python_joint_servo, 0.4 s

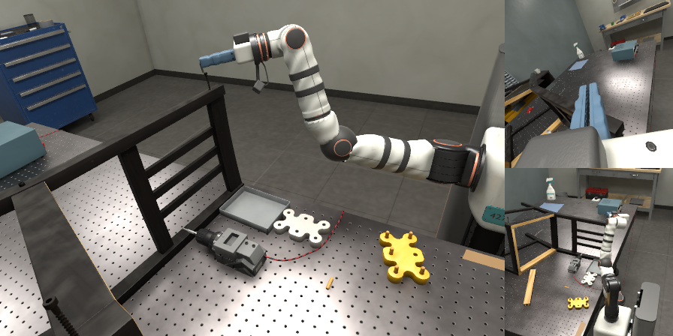R joints 108 59 66 0 -83 -10, 256 -708 396, 57 -81 -12, -82 -56 -11, 3. Torso joints 515. Camera 876 -182 627, -68 -47 -56, -51 86 -10
arm.servo_j([1.893, 1.026, 1.146, 0.004, -1.445, -0.167])
arm.gripper.move(0.003)
torso.move(0.515)

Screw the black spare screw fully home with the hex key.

arm.servo_j([2.187, 1.110, 0.968, 0.407, -1.523, -0.461])
arm.gripper.move(0.002)
